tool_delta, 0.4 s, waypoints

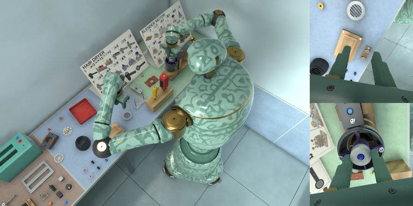R 67 1065 959, 0 100 0, 75 0 -67, 33. L -220 982 566, 0 100 0, 86 0 -50, 38. Base. Camera 2029, -3 86 50, 100 4 0

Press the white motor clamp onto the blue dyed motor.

R501500501500500500511 L500500499500500500500 B500500500
